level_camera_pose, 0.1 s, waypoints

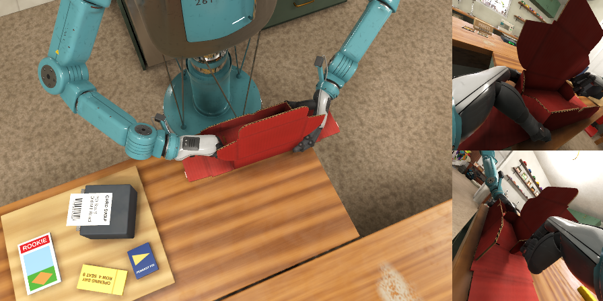R -11 896 338, 55 83 -4, 83 -55 -5, 0, tips 21 44 80, 18 46 124, 6 43 74. L 164 907 423, -88 37 -28, -29 3 96, 96, tips 16 22 118, 21 -115 119, 5 -110 124. Base. Camera 930, -1 93 37, 100 1 0
R497724334555583496583445495000t500500500i500500500m500500500 L541727356412537472471503596096t500500500i500500500m500500500 B500500500

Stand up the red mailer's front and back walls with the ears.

R499724335555583494583445491000i499502501 L541727355412538471470503595096t500490504i500507504m500506501
